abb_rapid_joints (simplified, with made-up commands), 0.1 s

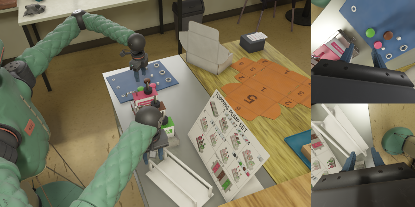R joints 119 61 -108 121 -75 90 -42, 640 -299 202, 0 0 -100, -99 -17 0, 46. L joints 97 62 -89 120 96 -94 -160, 659 296 136, 0 0 -100, 62 79 0, 53. Torso joints 525. Camera 597 -959 1082, 8 73 -68, 99 -16 -6
T_ROB_R: MoveAbsJ [119.3,61.3,-108.1,120.7,-74.7,89.6,-42.4], v10, fine, tool0;
T_ROB_R: g_MoveTo 45.8;
T_ROB_L: MoveAbsJ [96.6,61.6,-89.1,119.7,95.7,-93.9,-159.6], v10, fine, tool0;
T_ROB_L: g_MoveTo 53.3;
Set_torso [524.7];

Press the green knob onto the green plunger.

T_ROB_R: MoveAbsJ [119.0,61.3,-108.3,120.8,-75.0,89.3,-42.3], v20, fine, tool0;
T_ROB_L: MoveAbsJ [93.8,64.4,-91.3,120.4,92.2,-90.7,-159.0], v300, fine, tool0;
Set_torso [528.9];
